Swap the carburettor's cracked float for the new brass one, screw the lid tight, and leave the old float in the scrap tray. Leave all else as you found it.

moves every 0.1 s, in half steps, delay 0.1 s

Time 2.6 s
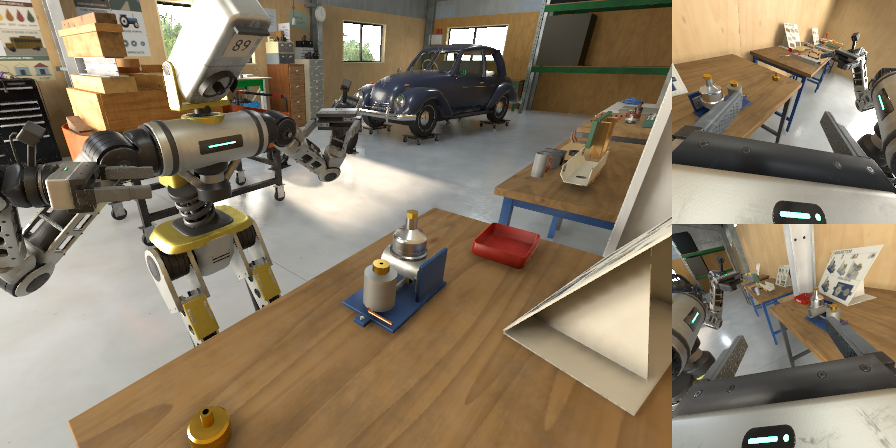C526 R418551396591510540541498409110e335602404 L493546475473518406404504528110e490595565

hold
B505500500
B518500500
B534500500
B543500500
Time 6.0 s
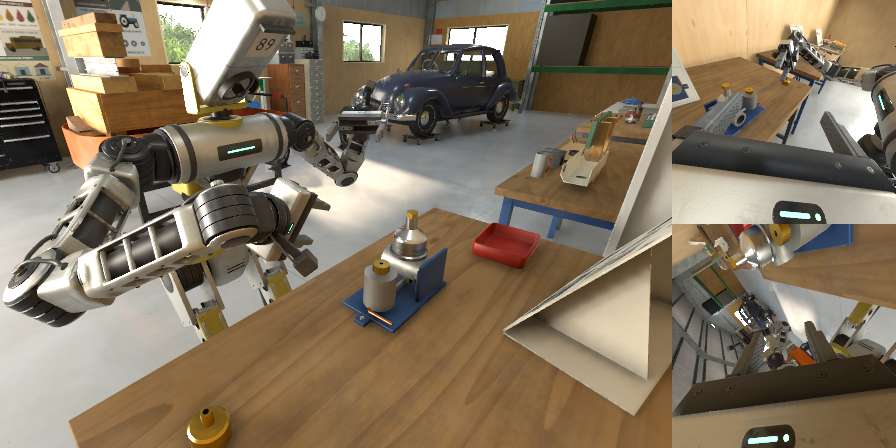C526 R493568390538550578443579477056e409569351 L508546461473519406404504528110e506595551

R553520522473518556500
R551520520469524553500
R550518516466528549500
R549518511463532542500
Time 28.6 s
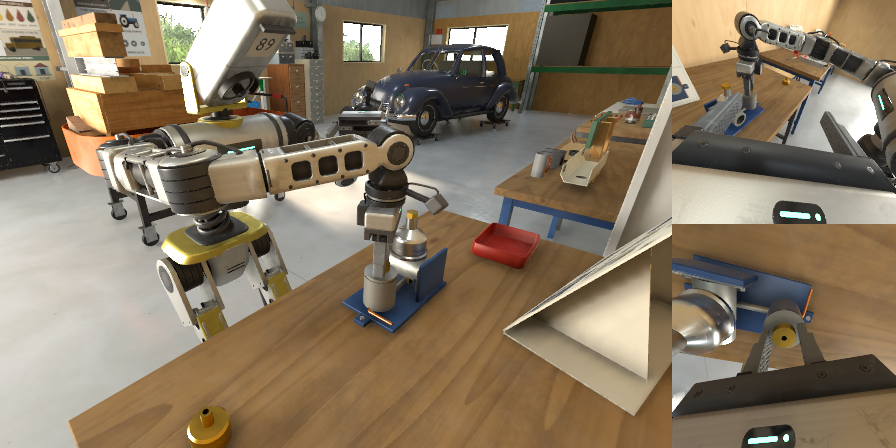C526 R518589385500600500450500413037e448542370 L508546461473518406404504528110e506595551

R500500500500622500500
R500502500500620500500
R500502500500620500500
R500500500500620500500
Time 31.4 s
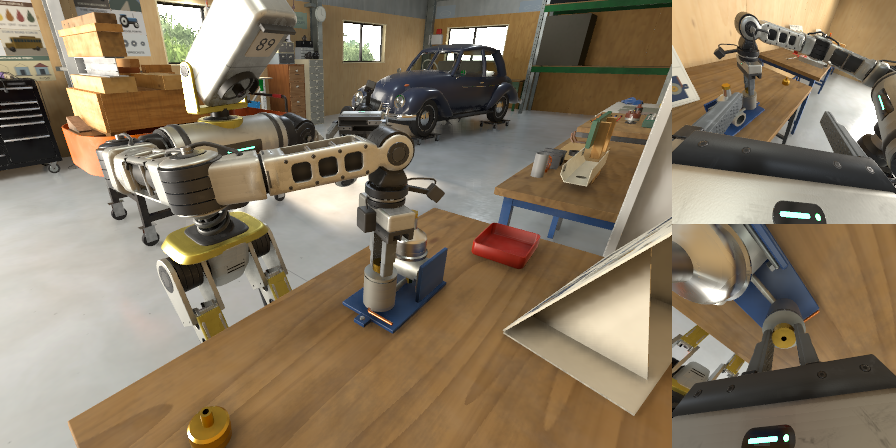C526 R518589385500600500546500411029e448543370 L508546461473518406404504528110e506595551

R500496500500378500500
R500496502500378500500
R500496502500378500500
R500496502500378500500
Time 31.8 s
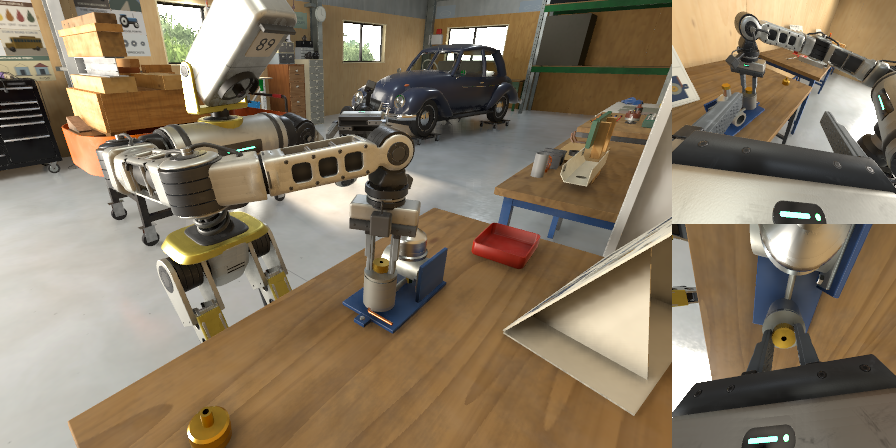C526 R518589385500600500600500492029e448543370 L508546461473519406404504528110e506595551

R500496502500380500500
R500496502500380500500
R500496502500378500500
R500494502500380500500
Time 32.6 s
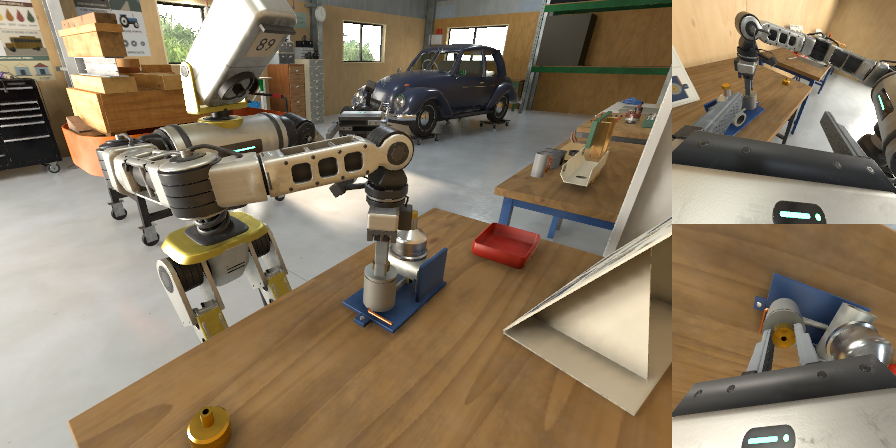C526 R518589385500600500515500599029e448544370 L508546461473518406404504528110e506595551

R500494500500496500500
hold
hold
R500500500
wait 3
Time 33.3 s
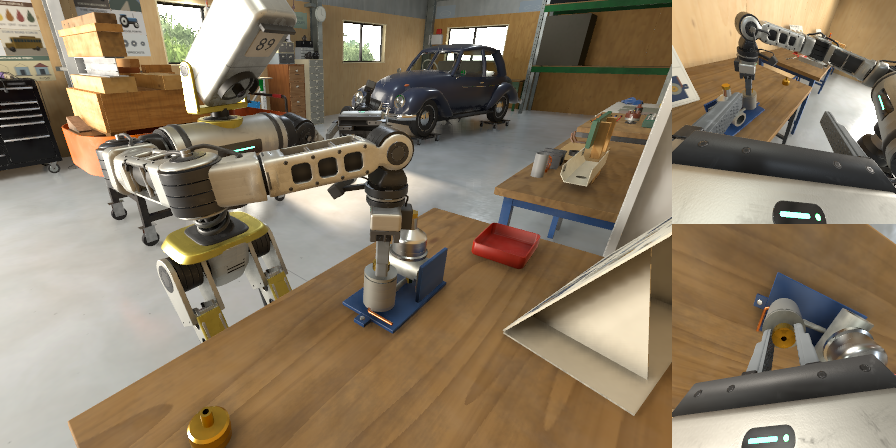C526 R518589385500600500511500599029e448544370 L508546461473518406404504528110e506595551

R500500500500500500510
R500500500500500500508
hold
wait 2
R500498500500524500500
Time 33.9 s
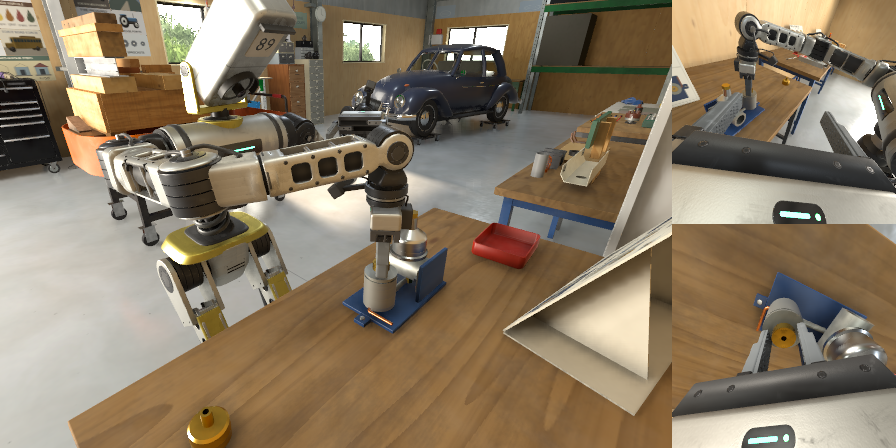C526 R518589385500600500511500599037e448544370 L508546461473518406404504528110e505595551

R500496500500558500500
R500496502500588500500
R500500502500608500500
R500500500502618500500
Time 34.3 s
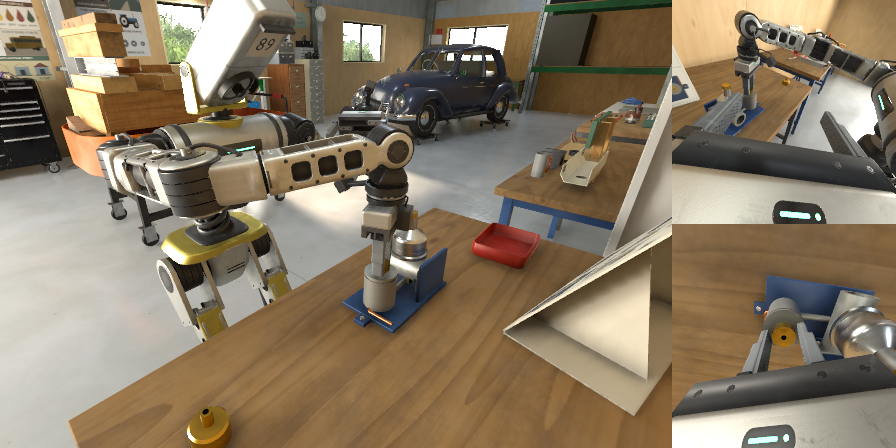C526 R518589386500600500556500583037e448543370 L508546461473518406404504528110e505595551

R500500500502622500500
R500500500500622500500
R500502500500622500500
R500502500500620500500
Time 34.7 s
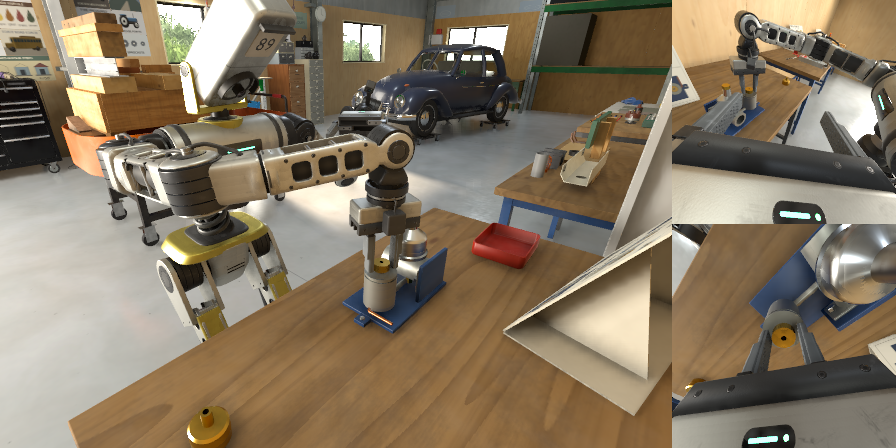C526 R518589386500600500600500508037e448543371 L508546461473518406404504528110e506595551

R498500498500620500500
R500500500500622500500
R500500500500622500500
R500500500500620500500
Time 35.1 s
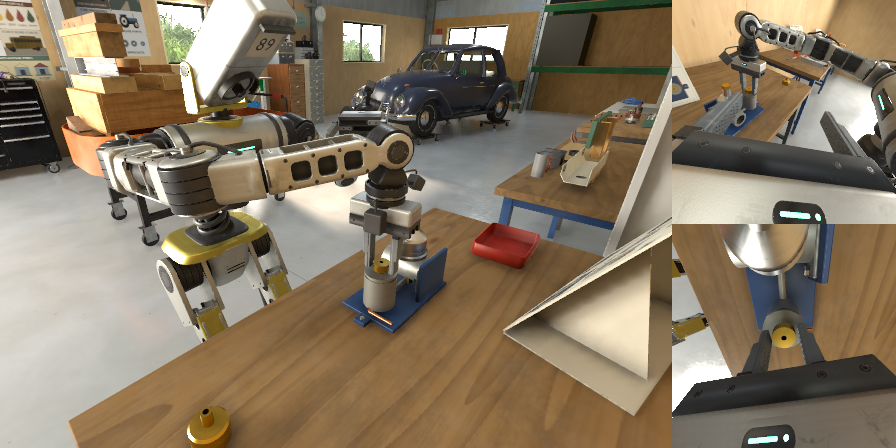C526 R518589386500600500568500427037e448543370 L508546461473518406404504528110e506595551

R500500500500620500500
R500500500500620500500
R500500500500622500500
R500500500500622500500
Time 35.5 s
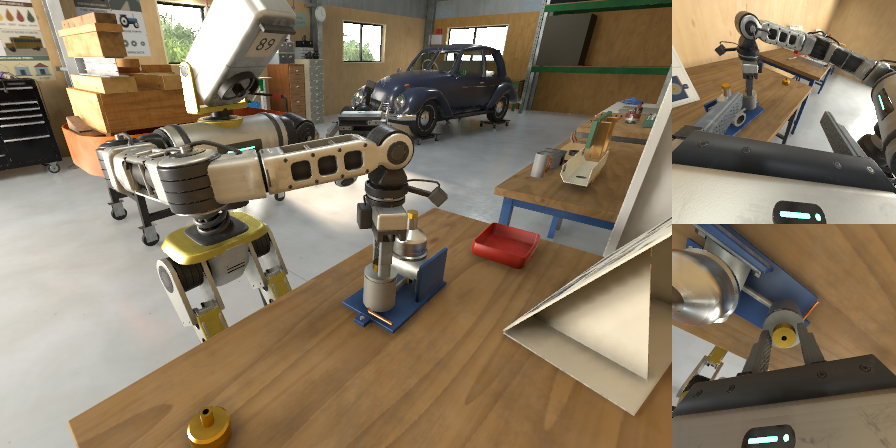C526 R518589385500600500498500400037e448542370 L508546461473518406404504528110e506595551

R500502500500620500500
R500502500500620500500
R500500500500622500500
R500500500500622500500
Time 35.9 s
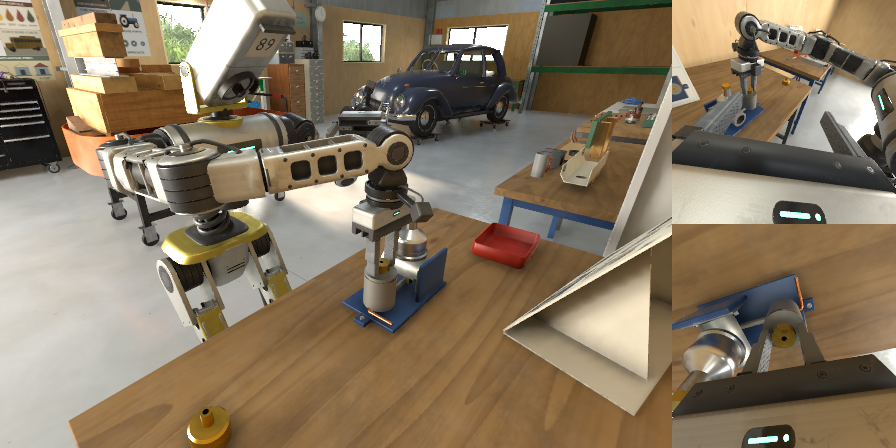C526 R518589385500600500420500440037e448542370 L508546461473518406404504528110e506595551

R500500500500620500500
R500500500500620500500
R500500500500620500500
R500500500500610500500
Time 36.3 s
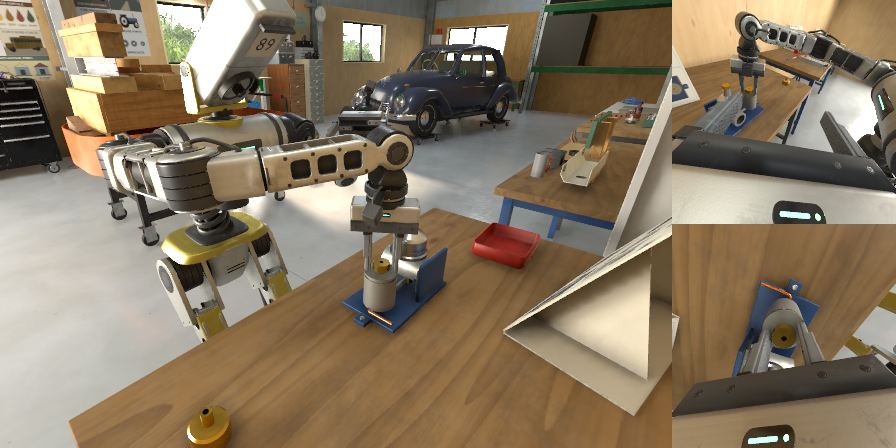C526 R518589385500600500403500525037e448541370 L508546461473518406404504528110e506595551

R500500500500594500463
R500500500500560500500
R500500500502526500500
hold
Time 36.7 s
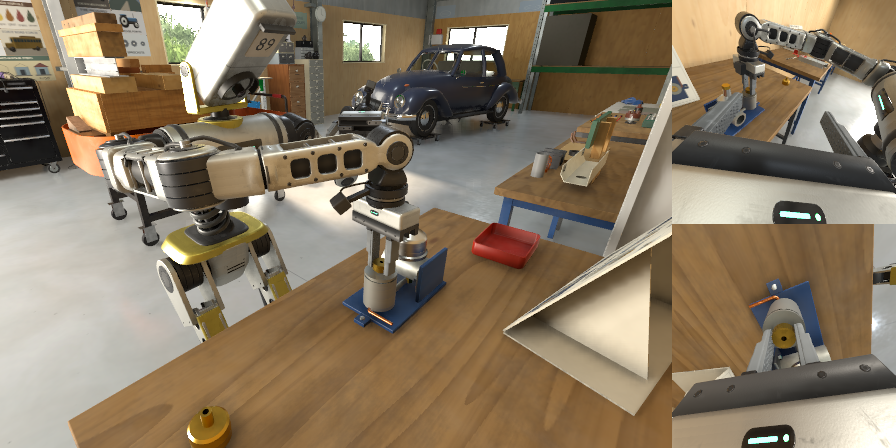C526 R518589385500600500440500580029e448541370 L508546461473518406404504528110e506595551

R500500500500498500500
R500500500500474500500
R500500500500442500500
R500500500500412500500
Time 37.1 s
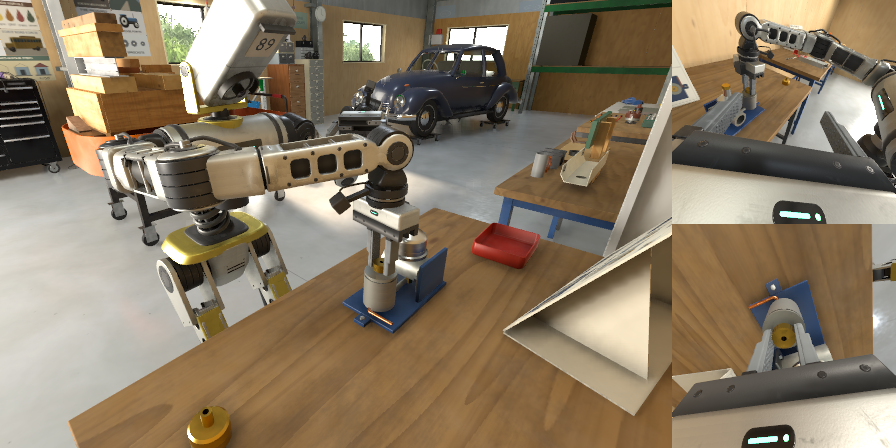C526 R518589385500600500431500573029e448541370 L508546461473518406404504528110e506595551

R500500500500392500500
R500500500500382500500
R500500500500380500500
R500498500500378500500
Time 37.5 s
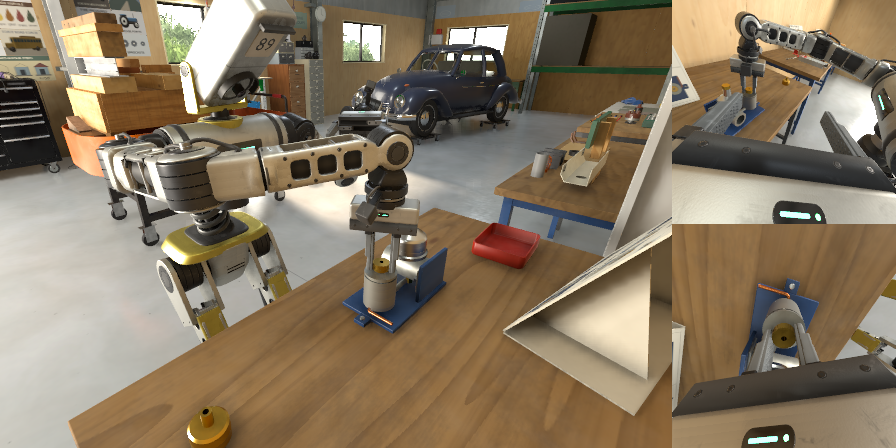C526 R518589385500600500401500512029e448542370 L508546461473518406404504528110e506595551

R500498500500378500500
R500498500500380500500
R500498500500380500500
R500498500500378500500
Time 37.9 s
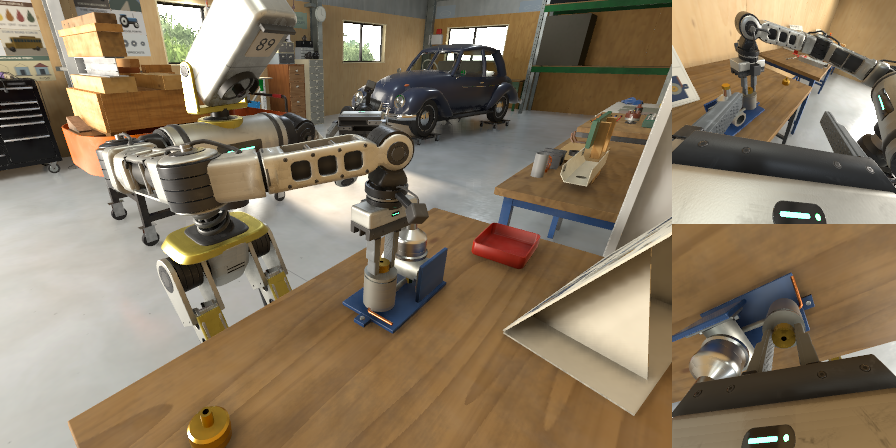C526 R518589385500600500428500430029e448542370 L508546461473518406404504528110e506595551

R500498500500378500500
R500498500500380500500
R500498500500380500500
R500498500500378500500
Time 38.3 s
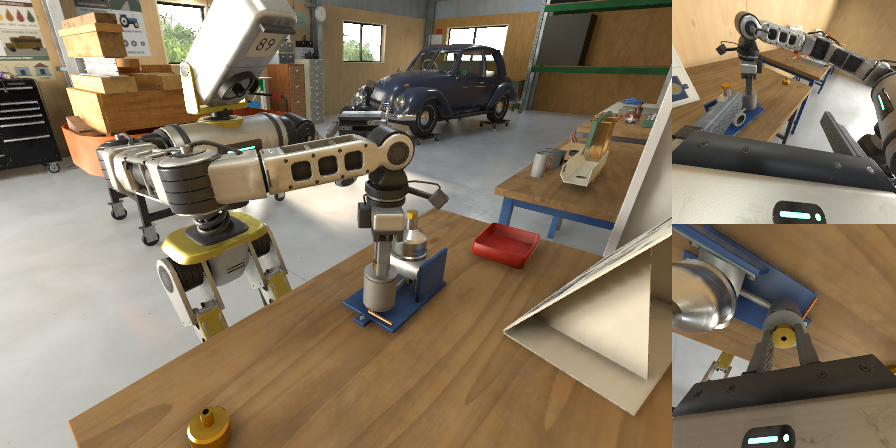C526 R518589385500600500509500400029e448543370 L508546461473518406404504528110e506595551

R500498500500378500500
R500496500500378500500
R500496500500378500500
R500496500500380500500
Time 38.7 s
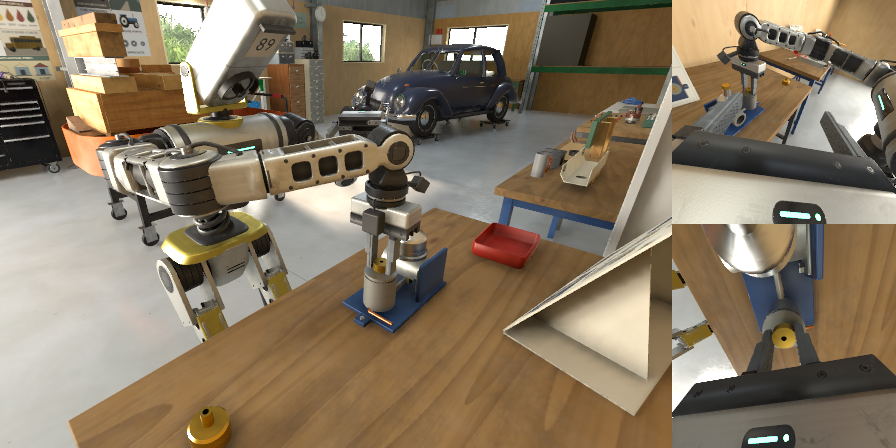C526 R518589385500600500590500455029e448543370 L508546461473518406404504528110e506595551

R500496500500380500500
R500496502500378500500
R500496502500378500500
R500496502500380500500
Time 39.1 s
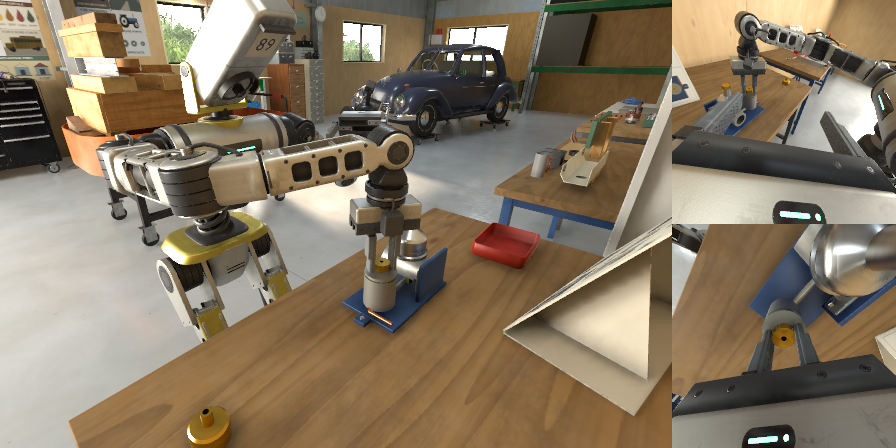C526 R518589385500600500591500542029e448543370 L508546461473518406404504528110e506595551

R500496500500380500500
R500496500500390500500
R500496500500406500500
R500496500500440500500
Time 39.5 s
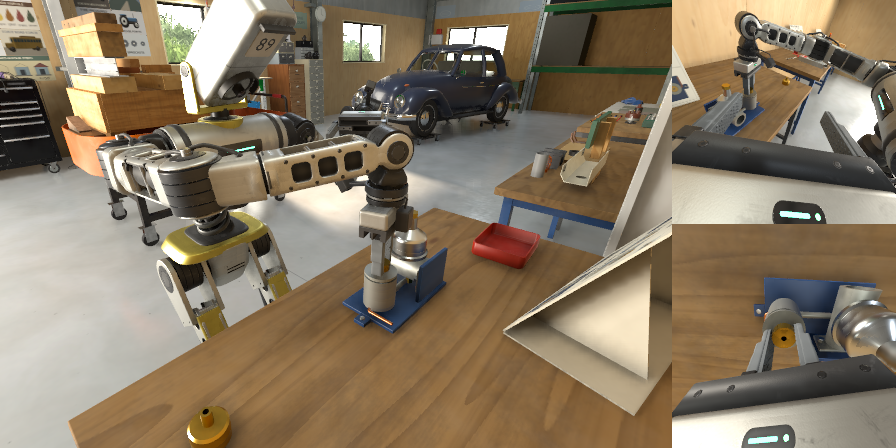C526 R518589385500600500530500595029e448543370 L508546461473518406404504528110e506595551

R500496500500474500500
hold
hold
R500500500
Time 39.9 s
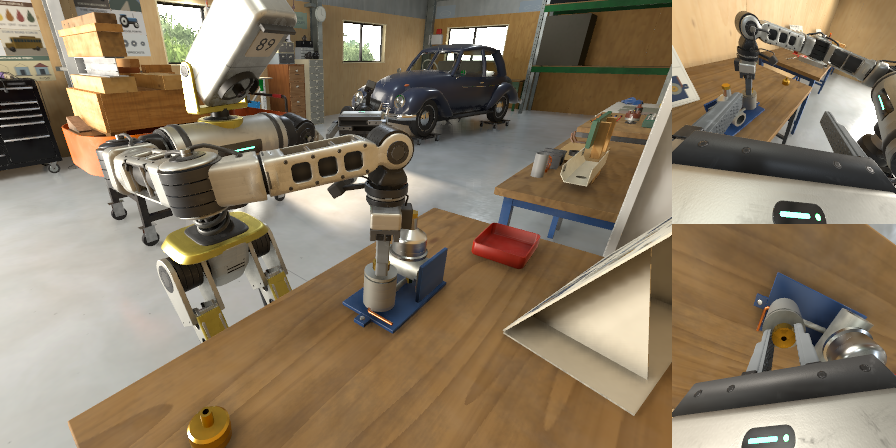C526 R518589385500600500511500599029e448544370 L508546461473518406404504528110e506595551

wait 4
R500500500500500500510
R500500500500500500508
hold
hold
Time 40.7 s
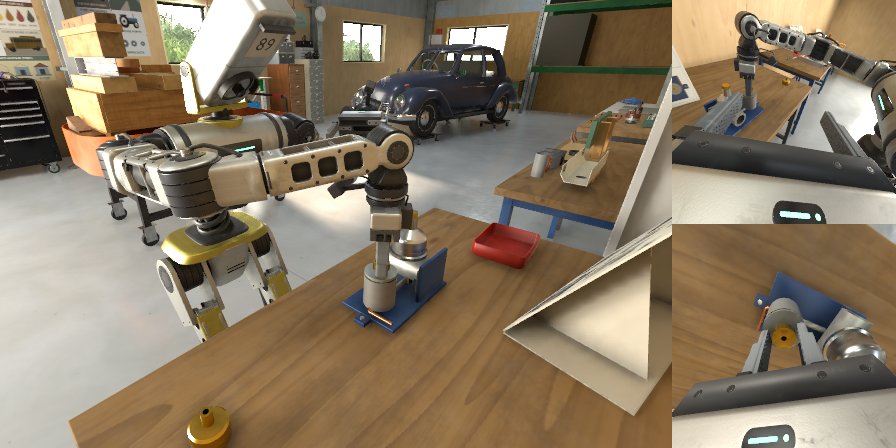C526 R518589385500600500511500599037e448544370 L508546461473518406404504528110e505595551

R500498500500518500500
R500496500500552500500
R500496502500582500500
R500500502500604500500
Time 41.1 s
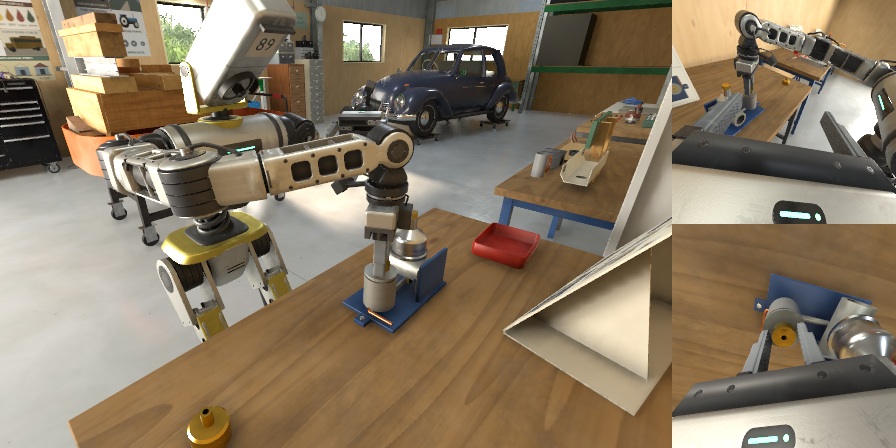C526 R518588385500600500544500590037e448543370 L508546461473518406404504528110e505595551

R500502500502616500500
R500502500502622500500
R500500500500622500500
R500500500500620500500
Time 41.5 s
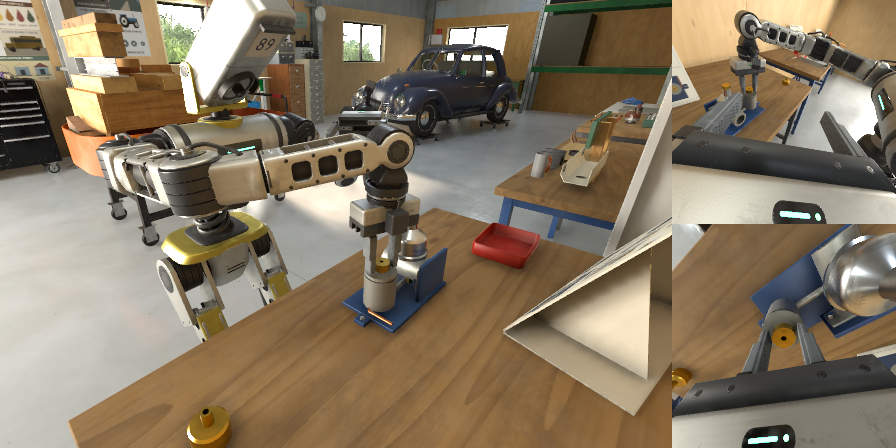C526 R518589386500600500597500524037e448543371 L508546461473518406404504528110e506595551

R500500500500620500500
R498502498500622500500
R500500500500622500500
R500500500500620500500
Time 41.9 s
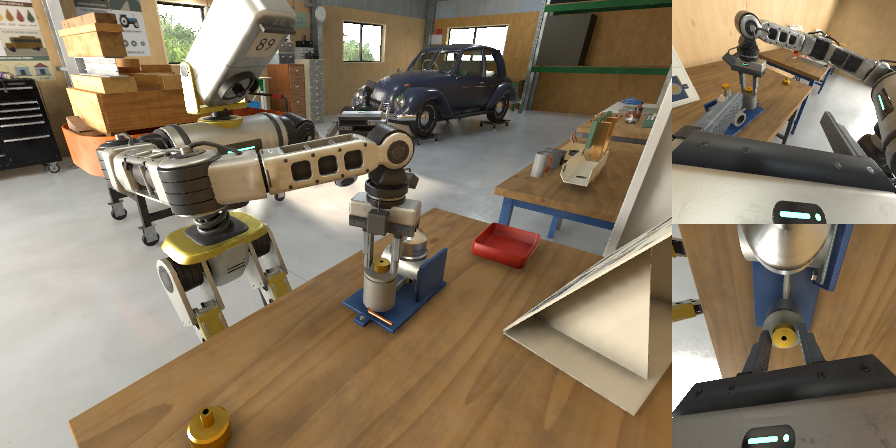C526 R518589385500600500585500448037e448543370 L508546461473518406404504528110e506595551

R500500500500620500500
R500500500500622500500
R500500500500622500500
R500500500500620500500
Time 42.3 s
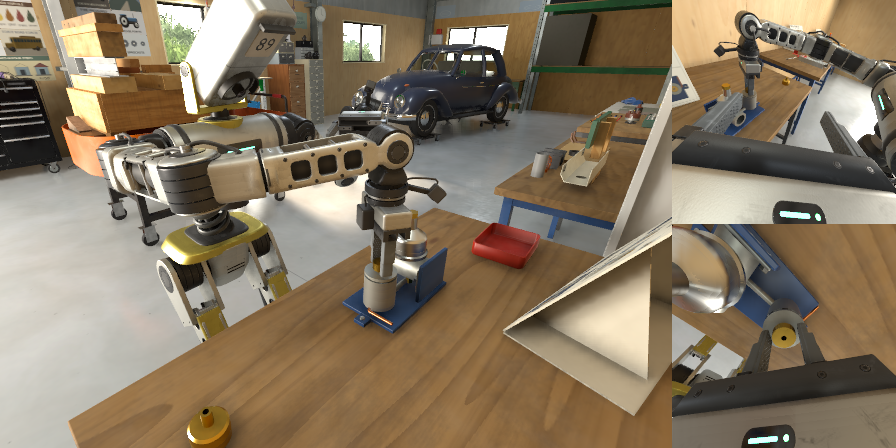C526 R518589385500600500501500400037e448542370 L508546461473518406404504528110e506595551

R500500500500620500500
R500500500500622500500
R500500500500622500500
R500500500500620500500
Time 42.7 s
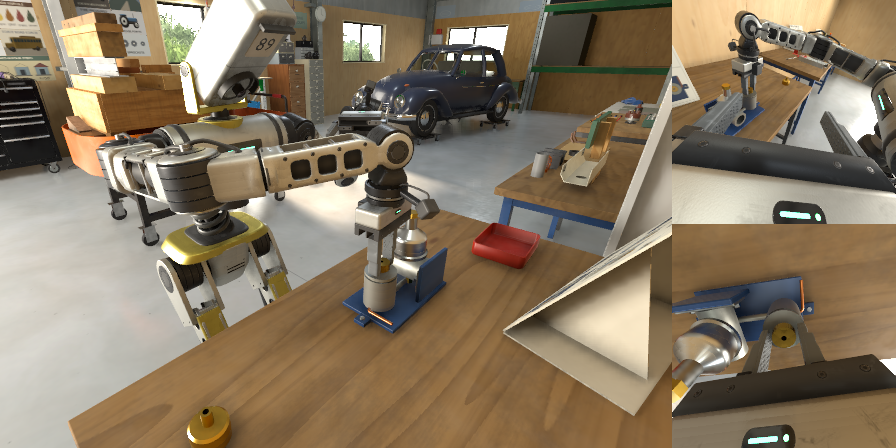C526 R518589385500600500430500428037e448542370 L508546461473518406404504528110e506595551

R500500500500620500500
R500502500500620500500
R500502500500622500500
R500500500500622500500
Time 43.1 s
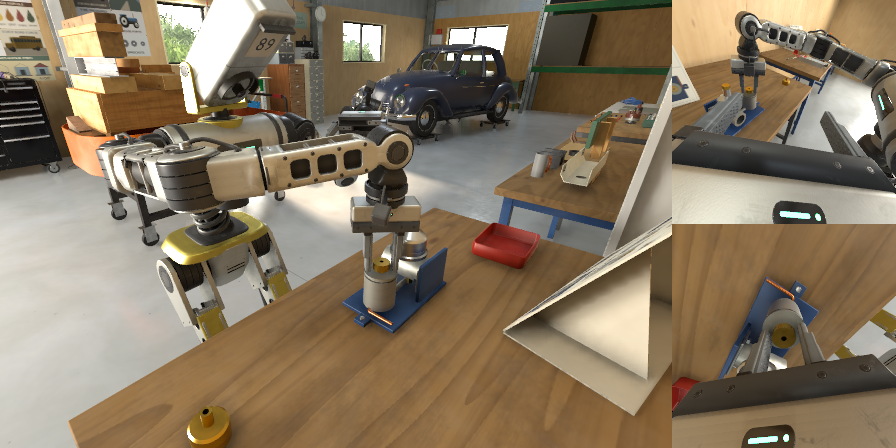C526 R518589385500600500402500520037e448541370 L508546461473518406404504528110e506595551

R500500500500612500500
R500500500500596500500
R500500500500568500463
R500500502502532500500
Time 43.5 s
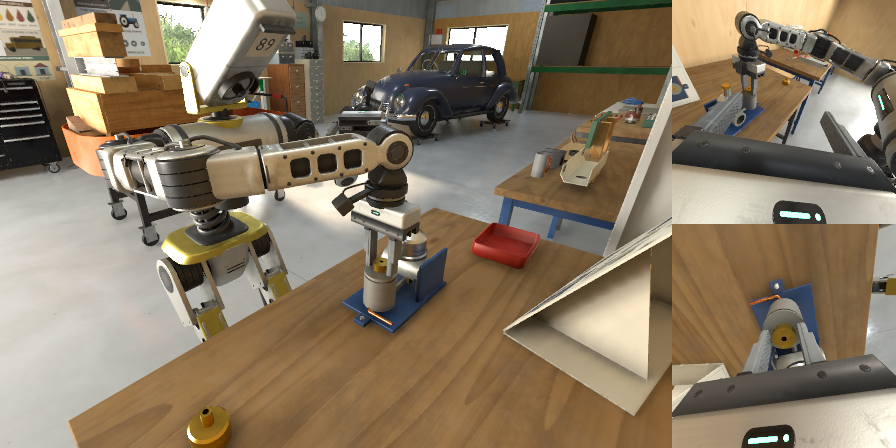C526 R518589385500600500435501576036e448541370 L508546461473518406404504528110e506595551

hold
hold
R500500500500482500500
R500500500500450500500
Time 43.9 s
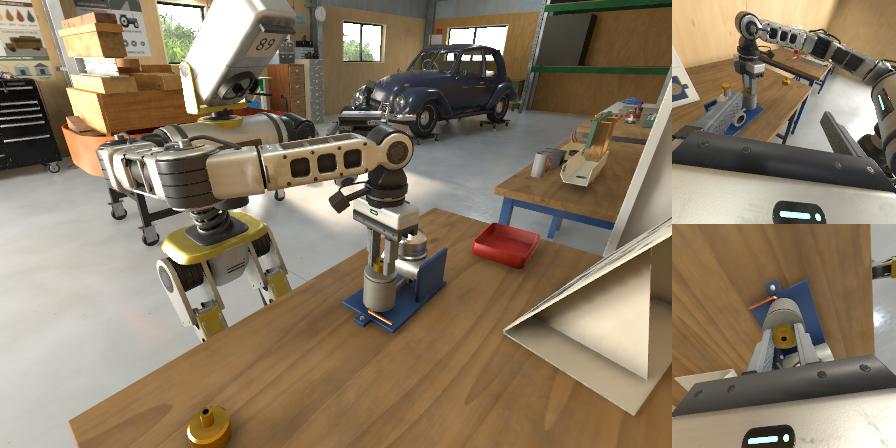C526 R518589385500600500437500578029e448541370 L508546461473518406404504528110e506595551

R500500500500418500500
R500500500500394500500
R500500500500382500500
R500500500500380500500
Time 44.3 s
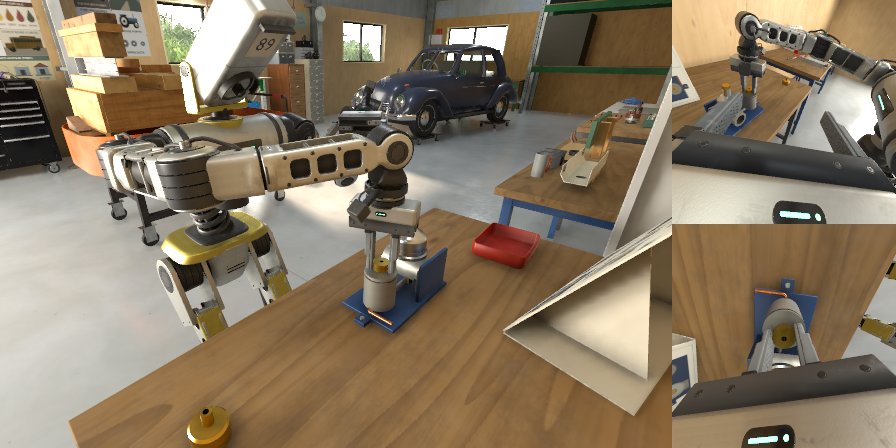C526 R518589385500600500401500517029e448541370 L508546461473518406404504528110e506595551

R500500500500380500500
R500500500500378500500
R500498500500378500500
R500498500500380500500
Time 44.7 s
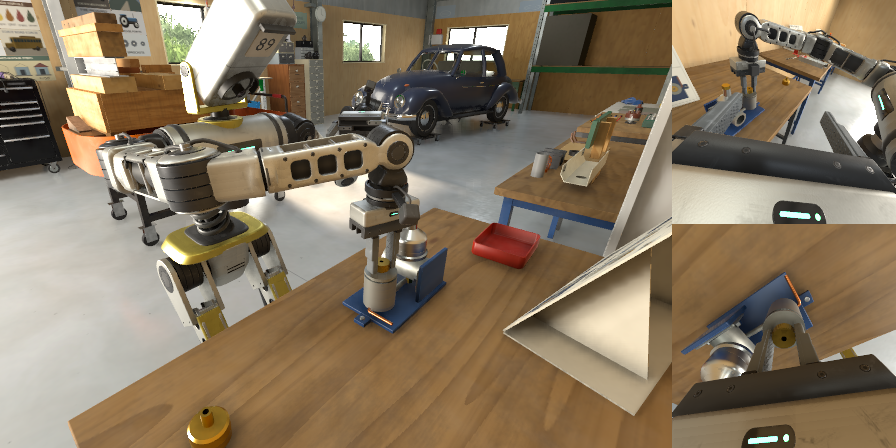C526 R518589385500600500425500433029e448542370 L508546461473518406404504528110e506595551

R500498500500380500500
R500498500500378500500
R500498500500378500500
R500498500500378500500
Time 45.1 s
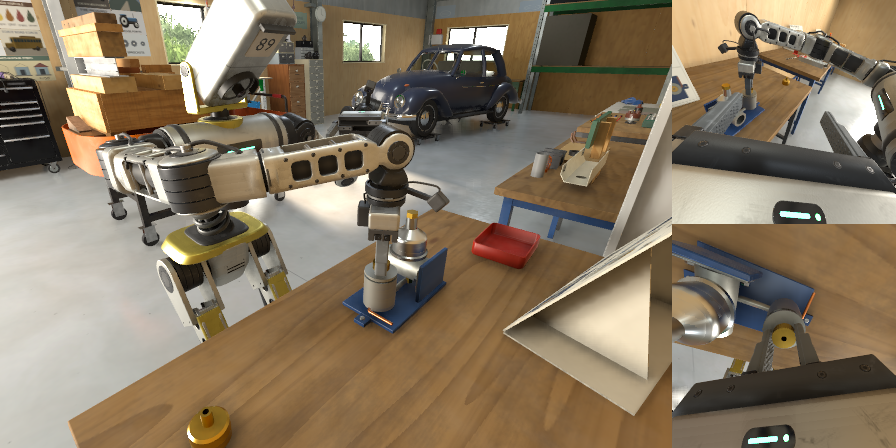C526 R518589385500600500505500400029e448542371 L508546461473518406404504528110e506595551

R500498500500380500500
R500498500500380500500
R500498500500378500500
R500496500500378500500
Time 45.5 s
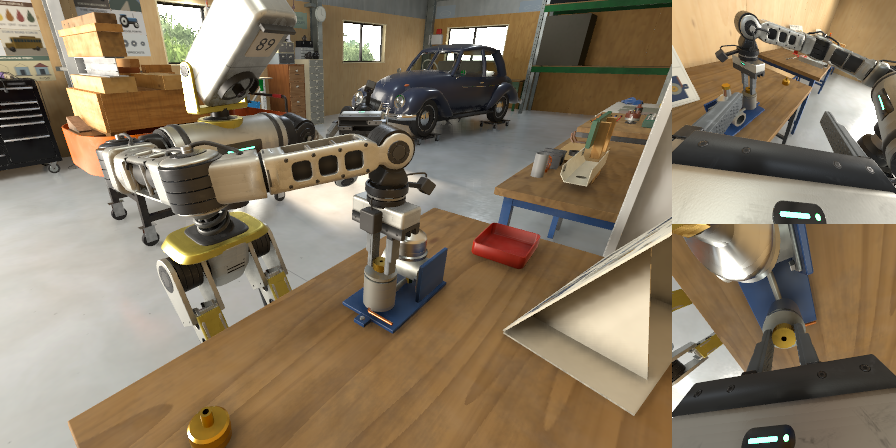C526 R518589385500600500581500442029e448543371 L508546461473518406404504528110e506595551

R500496500500380500500
R500496500500380500500
R500496500500378500500
R500496500500378500500
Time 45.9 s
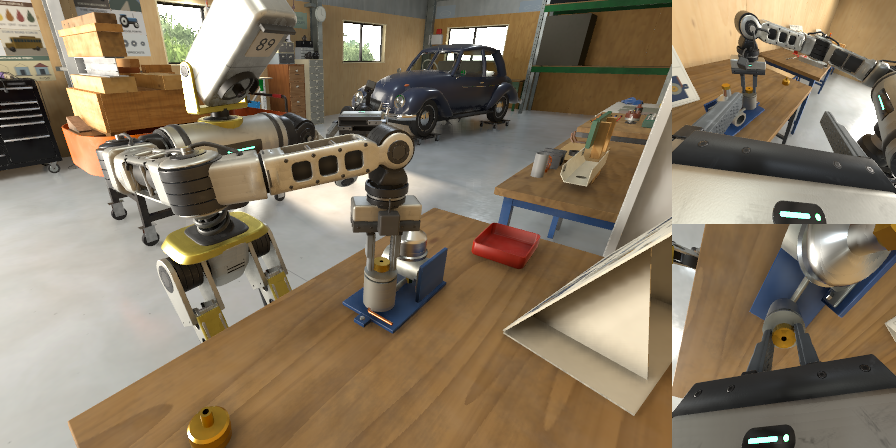C526 R518589385500600500596500527029e448543370 L508546461473518406404504528110e506595551

R500496500500380500500
R500496500500380500500
R500496500500386500500
R500498500500402500500
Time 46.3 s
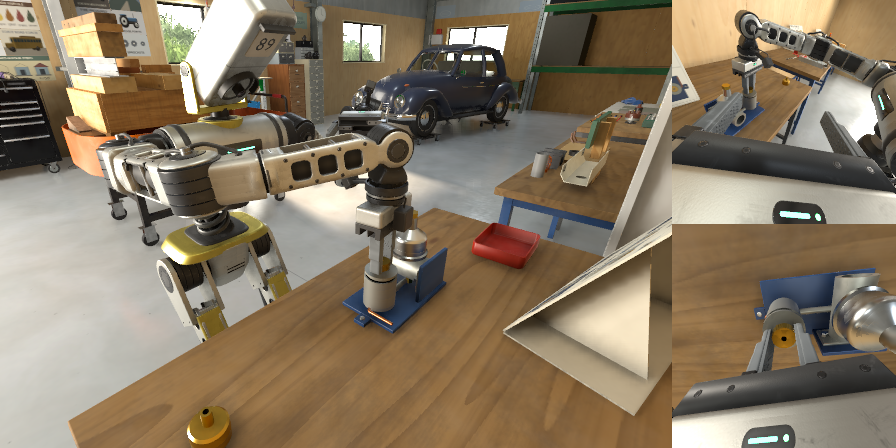C526 R518588385500600500541500591029e448543370 L508546461473518406404504528110e506595551

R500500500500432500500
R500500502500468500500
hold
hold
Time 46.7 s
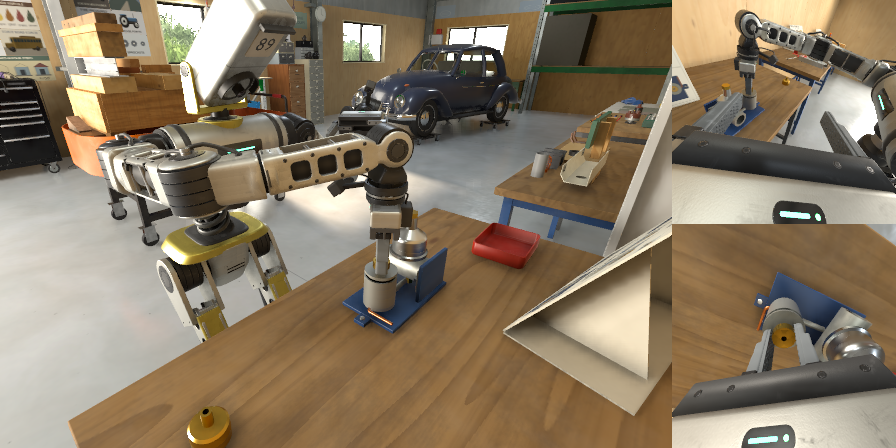C526 R518588385500600500511500599029e448543370 L508546461473518406404504528110e506595551

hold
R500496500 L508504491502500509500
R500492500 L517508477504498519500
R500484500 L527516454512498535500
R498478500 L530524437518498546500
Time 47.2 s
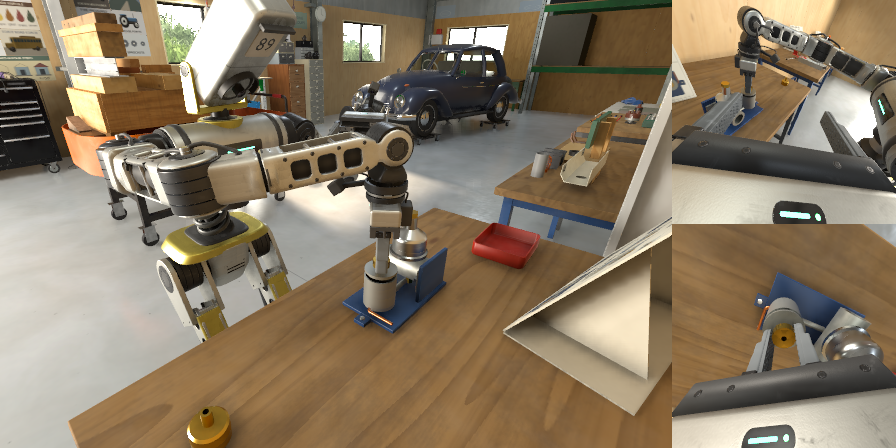C526 R518588385500600500511500599029e448543370 L509547459472518406404497528110e506593552

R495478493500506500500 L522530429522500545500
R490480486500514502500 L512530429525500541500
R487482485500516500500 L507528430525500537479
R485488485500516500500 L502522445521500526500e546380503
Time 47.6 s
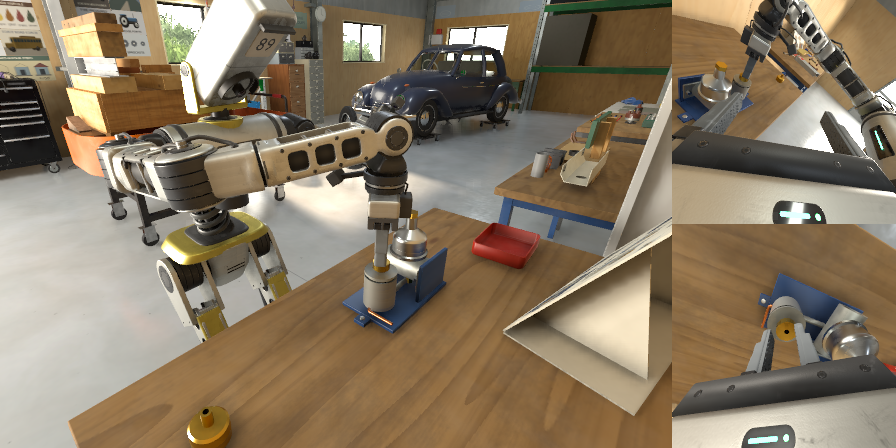C526 R517583384500600500517500598009e447540369 L514553443464523410412458524110e520571554

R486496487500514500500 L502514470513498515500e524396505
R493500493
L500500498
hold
